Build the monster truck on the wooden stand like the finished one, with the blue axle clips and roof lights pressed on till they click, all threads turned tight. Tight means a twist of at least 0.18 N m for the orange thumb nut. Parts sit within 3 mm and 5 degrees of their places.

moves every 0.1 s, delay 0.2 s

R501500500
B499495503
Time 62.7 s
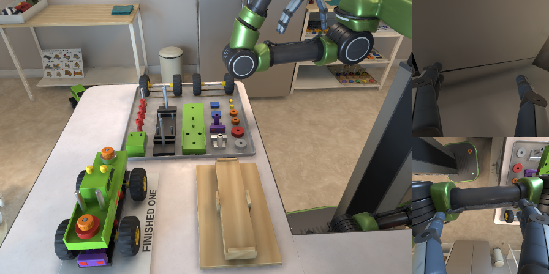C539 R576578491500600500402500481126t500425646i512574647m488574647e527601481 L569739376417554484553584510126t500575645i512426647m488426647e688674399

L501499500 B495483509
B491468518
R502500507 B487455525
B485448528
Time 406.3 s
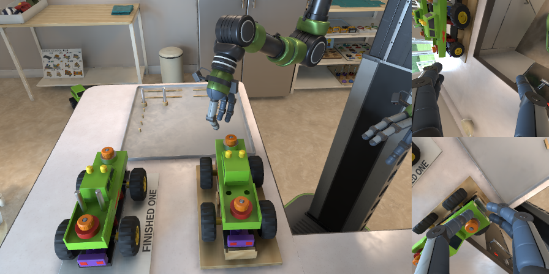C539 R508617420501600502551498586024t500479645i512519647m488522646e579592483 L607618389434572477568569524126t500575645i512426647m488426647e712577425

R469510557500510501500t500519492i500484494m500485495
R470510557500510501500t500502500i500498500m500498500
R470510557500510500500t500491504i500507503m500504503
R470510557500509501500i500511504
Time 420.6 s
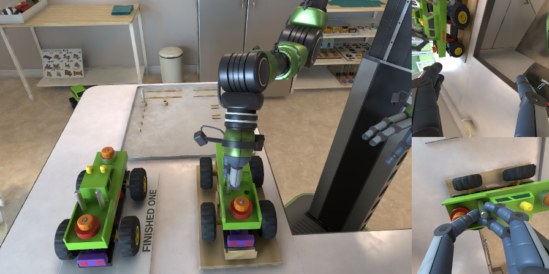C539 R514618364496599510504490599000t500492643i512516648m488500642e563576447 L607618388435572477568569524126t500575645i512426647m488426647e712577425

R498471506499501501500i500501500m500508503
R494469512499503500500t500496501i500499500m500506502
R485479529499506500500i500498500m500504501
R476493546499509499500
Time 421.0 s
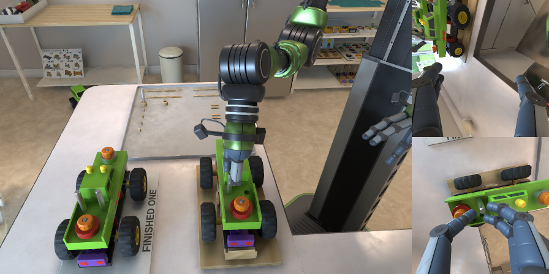C539 R514612364495599510504490599015t500484645i512520647m488513645e562576447 L607617388434572477568569524126t500575645i512426647m488426647e712577425

R470505558499511499500
R468510562499512499500m500501500
R468512563499513500500
R468512562499513500500
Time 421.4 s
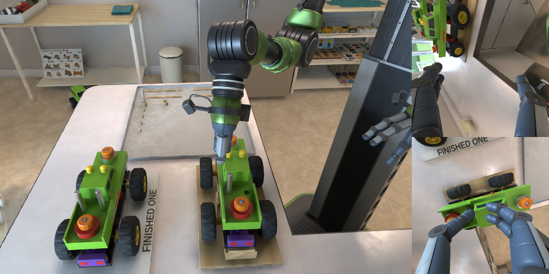C539 R507608377497600508514492599019t500482645i512518647m488517646e561579454 L607618388434572477568569524126t500575645i512426647m488426647e712577425

R469512561499512500500
R469512560499512500500
R469512561499512500500
R468511561499512500500
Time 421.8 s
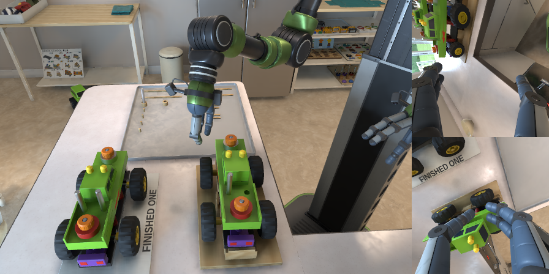C539 R495612398499600507529494596019t500482645i512518647m488517646e561584466 L607617389434572477568569524126t500575645i512426647m488426647e712577425

R468511561499512500500
R468511561499512500500
R469512561500513500500
R469512561500513501500
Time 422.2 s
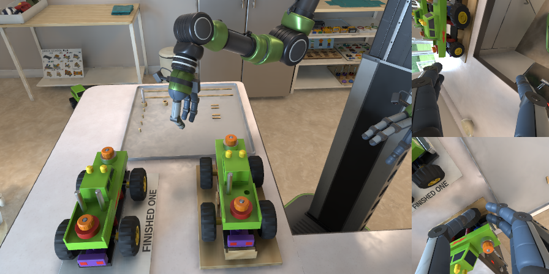C539 R484616419500600505542495591019t500482645i512518647m488517646e561587475 L607618389434572477568569524126t500575645i512426647m488426647e712577425

R469511560499513501500
R468511561499512501500
R468511561499512501500
R468511561499512501500
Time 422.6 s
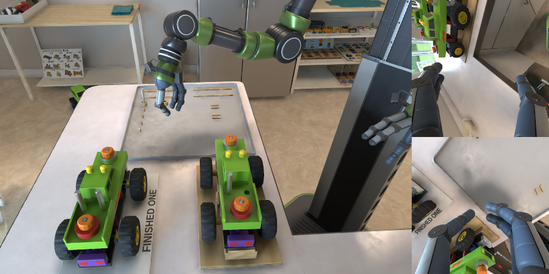C539 R471621443501600504558497582019t500482645i512518647m488517646e559587483 L607618389434572477568569524126t500575645i512426647m488426647e712577425

R469511561499512501500
R469511561499512501500
R469511560499512501500
R470511560499513501500
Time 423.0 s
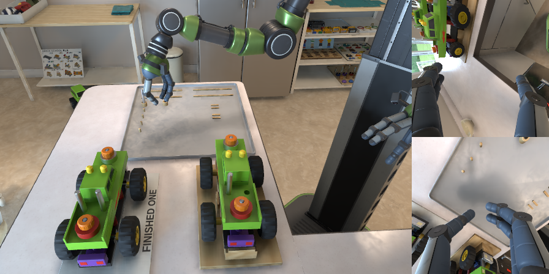C539 R460625462501600502568498574019t500482645i512518647m488517646e555586487 L607618389435572477568569524126t500575645i512426647m488426647e712577425

R470510560499513501500
R470510560499512501500
R469510560499512501500
R470511558500512501500
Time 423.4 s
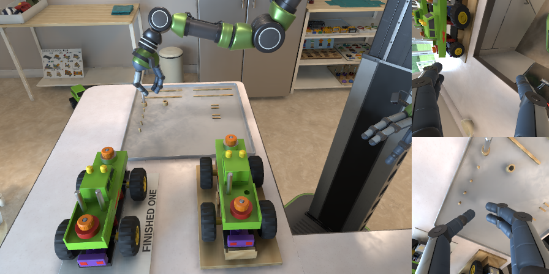C539 R449629483501600500578499562019t500482645i512518647m488517646e548583493 L607618389435572477568569524126t500575645i512426647m488426647e712577425

R477515546500510501500
R485518532500506501500
R493514516500503501500
hold
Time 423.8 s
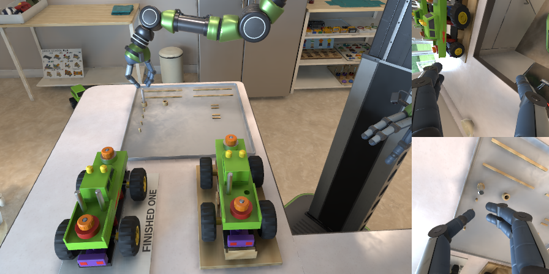C539 R438634503500600499586500551019t500482645i512518647m488517646e539577500 L606618389435572477568569524126t500575645i512426647m488426647e712577425

hold
hold
hold
hold
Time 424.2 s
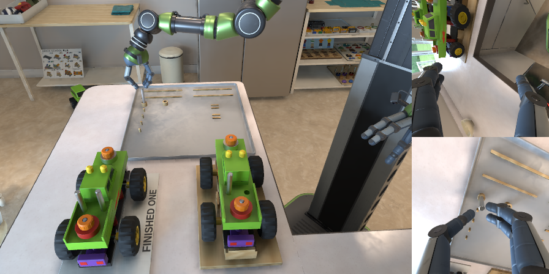C539 R436638507500600499588501548019t500482645i512518647m488517646e536575502 L606618389435572477568569524126t500575645i512426647m488426647e712577425

hold
R502499500
hold
R503499499
R503498498
hold
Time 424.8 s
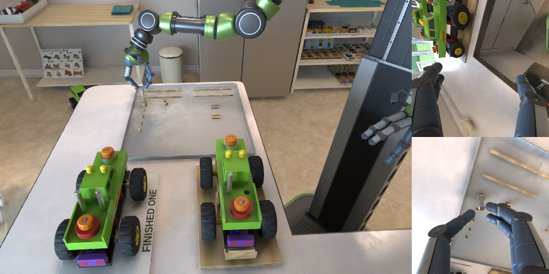C539 R436638507500600499587501548019t500482645i512518647m488517646e537575502 L606618389435572477568569524126t500575645i512426647m488426647e712577425

hold
hold
R502506500
R503513500501500500500
R503517500
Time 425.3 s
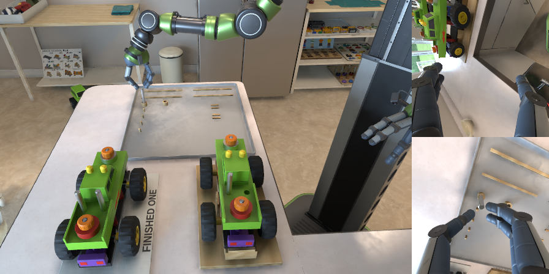C539 R436638507500600499587501548019t500482645i512518647m488517646e537575502 L606618389435572477568569524126t500575645i512426647m488426647e712577425

R503516500
R502510500
hold
hold
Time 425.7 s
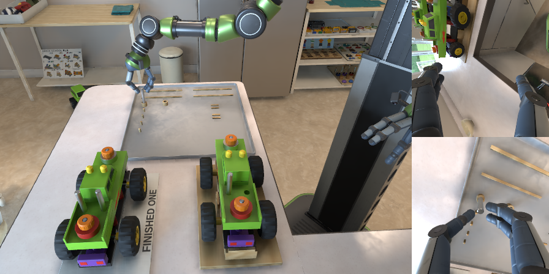C539 R437643507500600500587500548019t500482645i512518647m488517646e537575502 L606618389435572477568569524126t500575645i512426647m488426647e712577425

Rt500504500i500496500m500496500
Ri500495500m500495500
R501499500t500505500i500495500
Rt500505500i500495500m500495500
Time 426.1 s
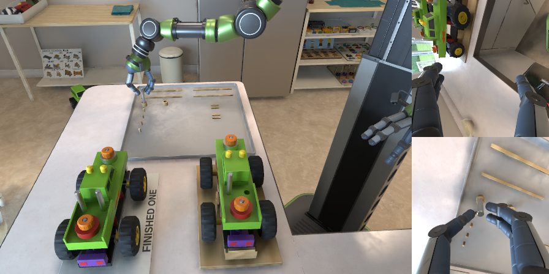C539 R437644507500600500587500548018t500482645i512517647m488517646e537575502 L606618389435572477568569524126t500575645i512426647m488426647e712577425

Rt500505500i500495500m500495500
Rt500505500i500495500m500495500
Rt500499500i500500499m500495500
R502499500i500500499m500495500
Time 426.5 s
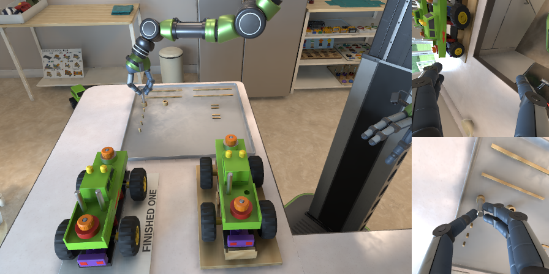C539 R436644507500600500587500548006t500488646i512512647m488511647e536575502 L606618389435572477568569524126t500575645i512426647m488426647e712577425

Rt500506498i500494498m500497499
Rt500516493i500487495m500492495
Rt500523488i500481492m500487492
Rt500521488i500479491m500488493
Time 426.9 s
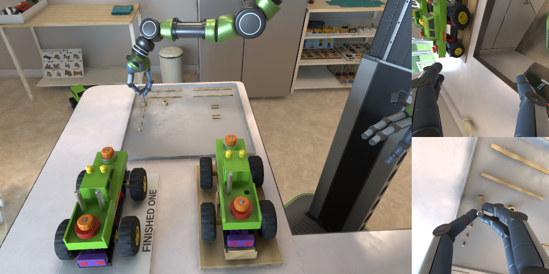C539 R437644507500600500587500548004t500488646i512512647m488506647e537575502 L606618389435572477568569524126t500575645i512426647m488426647e712577425

Rt500519489i500478490
Rt500518490
hold
hold
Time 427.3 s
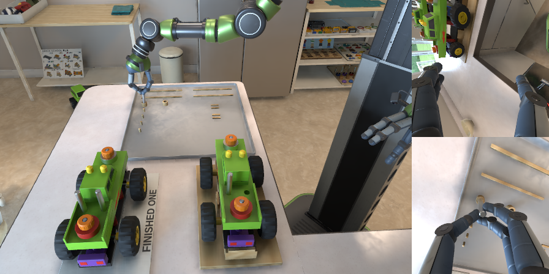C539 R437645507500600500588500548000t500493644i512513647m488499642e537575502 L606618389435572477568569524126t500575645i512426647m488426647e712577425

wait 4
R504486496
R507475490500498500500
R517470474500494500500
R526473459501490500500t500517491i500477489
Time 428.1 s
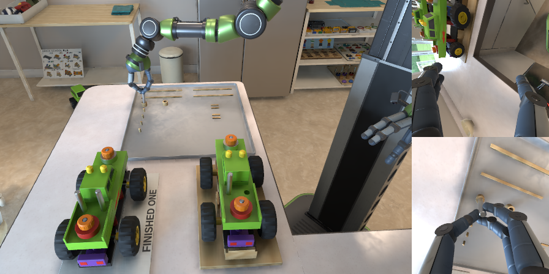C539 R437642506500600500587500548000t500493644i512513647m488499642e537575502 L606618389435572477568569524126t500575645i512426647m488426647e712577425

R534477448501487499500
R536477445501487499500
R536477444501486499500
R536478444501486499500
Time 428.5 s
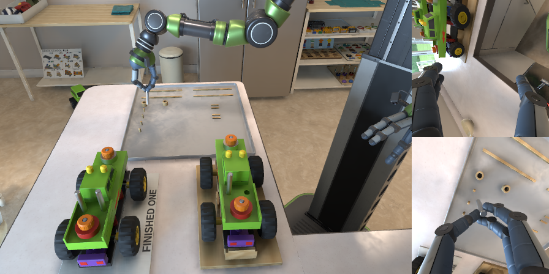C539 R446633492500600501581499559000t500493643i512513647m488499642e545581497 L607618389435572477568569524126t500575645i512426647m488426647e712577425

R536478444501486499500
R536478444501487499500
R535478444501487499500
R535478444501487499500t500516492i500476488
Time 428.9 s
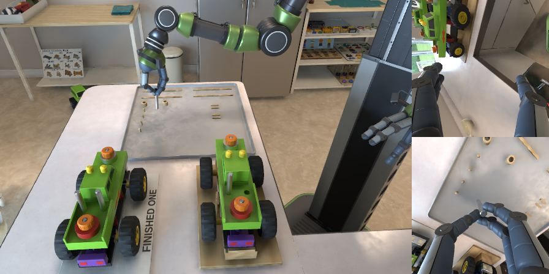C539 R458626472500600503570498571000t500493643i512513647m488499642e554585491 L607618389435572477568569524126t500575645i512426647m488426647e712577425

R536478445501486499500
R536478445501486499500
R536478445501486499500
R535478445501487499500
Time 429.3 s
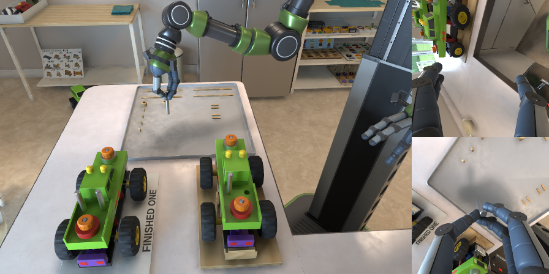C539 R470618453500600505557496582000t500493644i512513647m488499642e560587486 L607618389435572477568569524126t500575645i512426647m488426647e712577425

R535478444501487500500
R535478444501487500500
R536478445501486500500
R536478445501486499500
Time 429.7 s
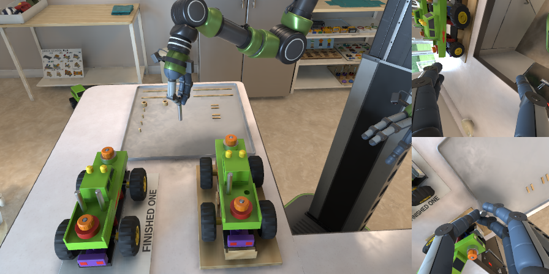C539 R482611433499600507543494590000t500493644i512513647m488499642e562588480 L607618389435572477568569524126t500575645i512426647m488426647e712577425

R535477445501486500500
R535477445501487500500
R535478445501487500500
R536478445501487500500
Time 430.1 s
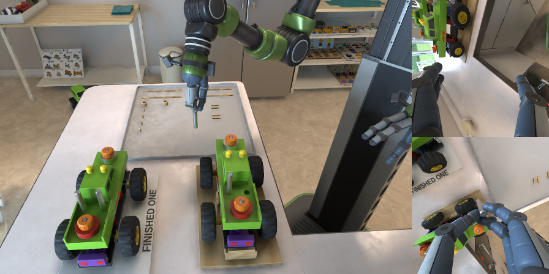C539 R495603413498600509527492596000t500493644i512513647m488499642e562586472 L607618389435572477568569524126t500575645i512426647m488426647e712577425

R536478445501486500500i500475487
R536478445501486500500
R535478445500487500500
R535480445500487500500
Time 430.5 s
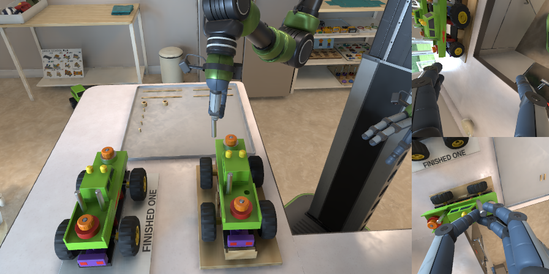C539 R507595394496599510511490599000t500493644i512512647m488499642e562583462 L607618389435572477568569524126t500575645i512426647m488426647e712577425

R535490446501487500500
R533504449501487500500t500515493
R526527461500490500500
R517545475500494500500
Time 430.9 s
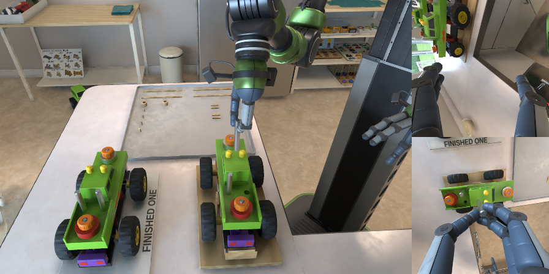C539 R519590374494599511495489599000t500493644i512512647m488499642e562577449 L607618389435572477568569524126t500575645i512426647m488426647e712577425

R508551490
R502543498499499500500
R500526502
R500512502
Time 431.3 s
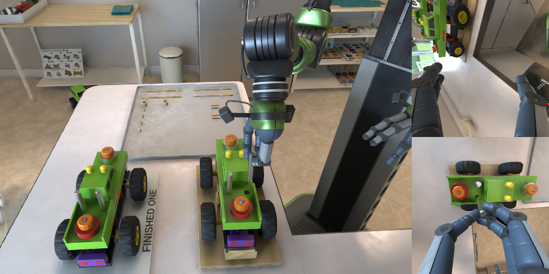C539 R525604365493599512488488599000t500493644i512512647m488499642e566577446 L607618388434572477568569524126t500575645i512426647m488426647e712577425

hold
hold
hold
hold
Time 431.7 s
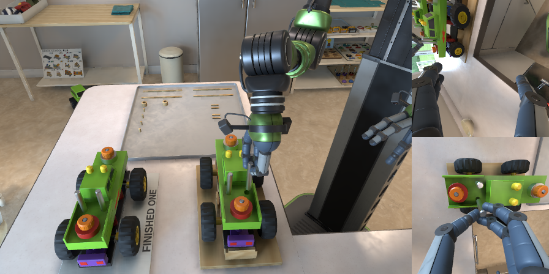C539 R525609365493599511488489599000t500493644i512512647m488499642e567578448 L607618389435572477568569524126t500575645i512426647m488426647e712577425

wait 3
R499499502
R499499503
Ri500474486
hold
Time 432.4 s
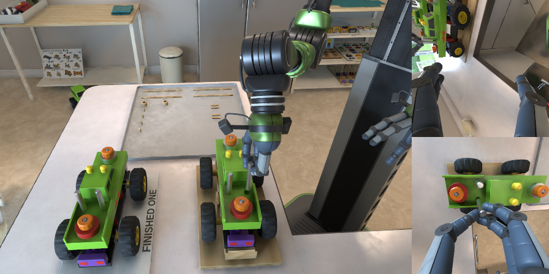C539 R525609365493599510488489599000t500493644i512512647m488499642e567578448 L607618389434572477568569524126t500575645i512426647m488426647e712577425

hold
R501504500501500501500
R501509499502499502500
R501508499
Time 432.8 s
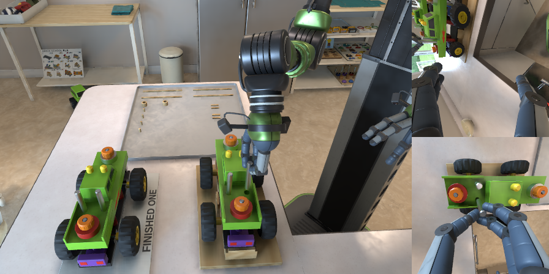C539 R525609365493599510488489599000t500493644i512512647m488499642e567578449 L607618388434572477568569524126t500575645i512426647m488426647e712577425

R501504500
hold
hold
hold
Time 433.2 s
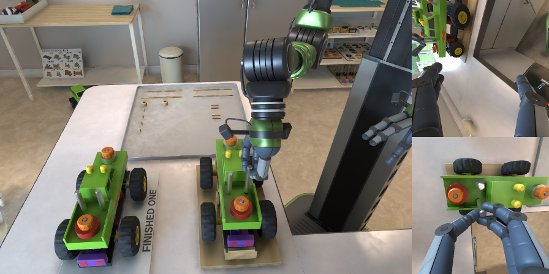C539 R525612365491599512487487598000t500493644i512512647m488499642e567578448 L607618388434572477568569524126t500575645i512426647m488426647e712577425

hold
R501500501499501500500
R501502501
R501503501
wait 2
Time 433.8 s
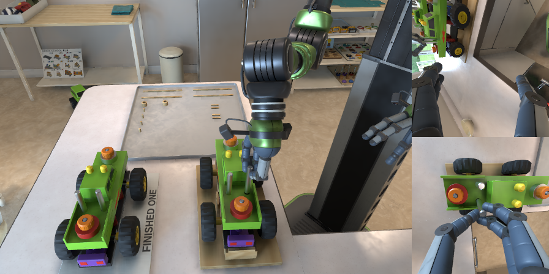C539 R525612365491599512488487598000t500493644i512512647m488499642e567579448 L607618388434572477568569524126t500575645i512426647m488426647e712577425

hold
Rt500515494
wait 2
R500504502t500520489i500470482m500489494
R500507502t500521489i500469482
R500510502t500521488m500488493
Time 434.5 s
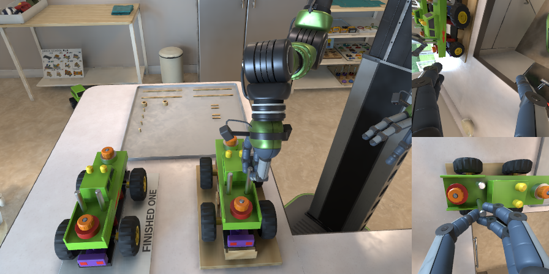C539 R525613364491599511488488598000t500493645i512512647m488499642e567579449 L607618388434572477568569524126t500575645i512426647m488426647e712577425

R500512502t500521489
R500514502m500489494
R500515503
R501517503
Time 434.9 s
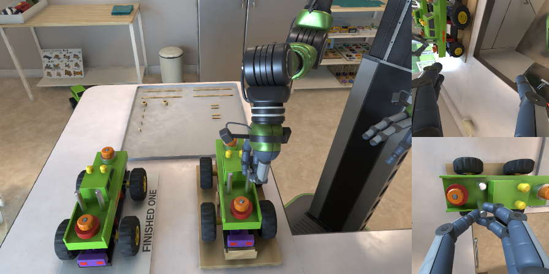C539 R525615364491599511488488599000t500494644i512512647m488498642e568579449 L607618389434572477568570524126t500575645i512426647m488426647e712577425

R501518504
hold
hold
R500510503t500525484i500474488
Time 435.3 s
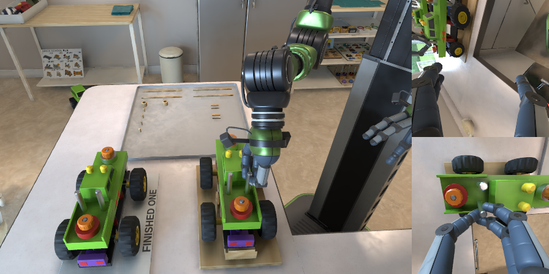C539 R525617364491599511488488599000t500494644i512512646m488497642e568579449 L607618389434572477568570524126t500575645i512426647m488426647e712577425

hold
hold
hold
hold
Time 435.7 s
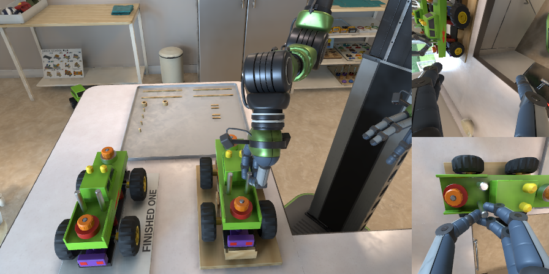C539 R525618364491599511488488599000t500495642i512514647m488498642e568579450 L607618389434572477568570524126t500575645i512426647m488426647e712577425

R501504503t500512494i500485495m500494497
R501501502500500500500t500499500i500499500m500499500
R501500501t500498500i500501500m500501500
Rt500498500i500502500m500502500
R501500500t500498500i500504500m500504500
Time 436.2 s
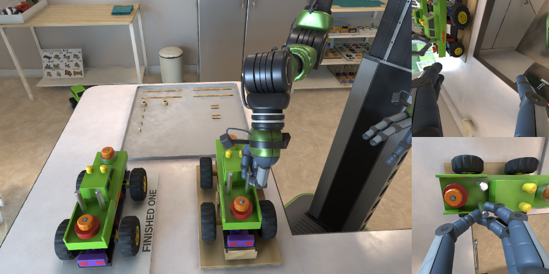C539 R525618365491599511488488599000t500494643i512514648m488499642e568579450 L607618389434572477568569524126t500575645i512426647m488426647e712577425

R501498500t500496501i500505500m500511502
R501490500t500493501i500505499m500513503
R501480501t500493502m500512503
R502473505499500500500i500501499m500508502
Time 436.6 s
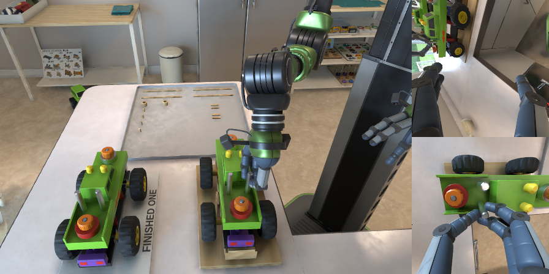C539 R525618364491599511488488599002t500491643i512517647m488502642e568579450 L607618388434572477568569524126t500575645i512426647m488426647e712577425

R505472512498500499500t500493501i500502500m500509502
R513473527497500498500t500486500i500510500m500516501
R520475541495500496500t500479500i500518500m500522501
R525476551494500495500t500482500m500518500
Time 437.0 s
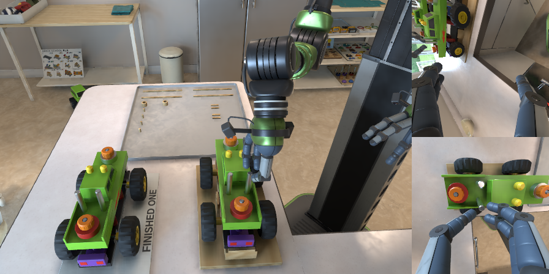C539 R526610365491599510488489599017t500483645i512520646m488515646e568579449 L607618388434572477568569524126t500575645i512426647m488426647e712577425

R526477552494500494500
R522480545495500495500m500505500
R517485535497500496500
R510492520498500497500
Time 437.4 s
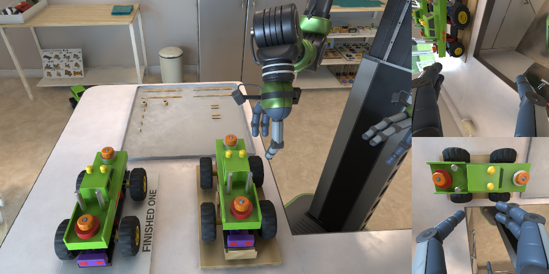C539 R533602380496600503488497599057t500462645i512536646m488536646e573586461 L607618389434572477568569524126t500575645i512426647m488426647e712577425

R505496509
hold
hold
hold
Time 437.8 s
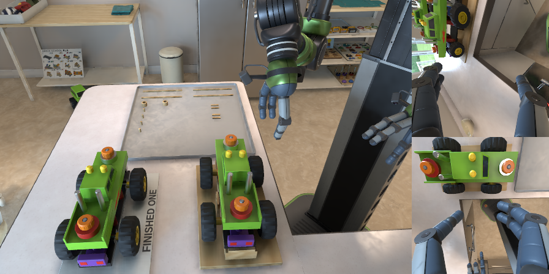C539 R538598389500600499487501599059t500461645i512538646m488537647e575588468 L607618389434572477568569524126t500575645i512426647m488426647e712577425

hold
hold
hold
hold
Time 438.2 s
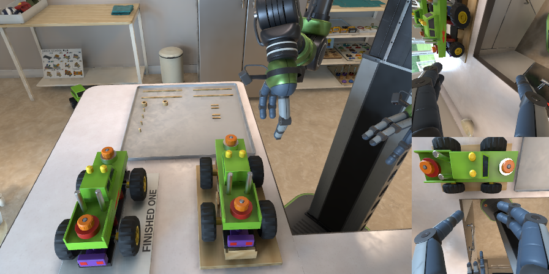C539 R538598389500600500487500599059t500461645i512538646m488538647e575588468 L607618388435572477568569524126t500575645i512426647m488426647e712577425

hold
hold
hold
hold
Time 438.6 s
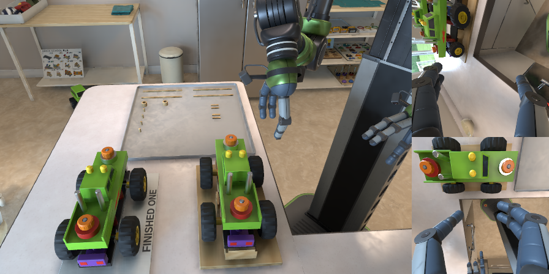C539 R538598389500600500487500599059t500461645i512538646m488537647e575588468 L607618389434572477568569524126t500575645i512426647m488426647e712577425

hold
hold
hold
hold
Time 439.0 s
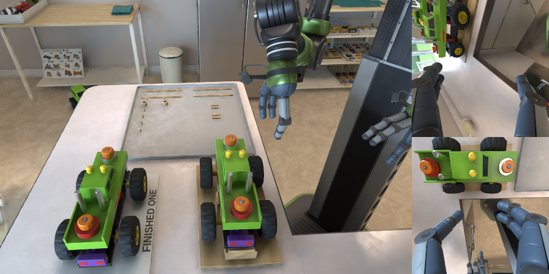C539 R538598389500600500487500599059t500461645i512538646m488537647e575588468 L607618389435572477568569524126t500575645i512426647m488426647e712577425

done
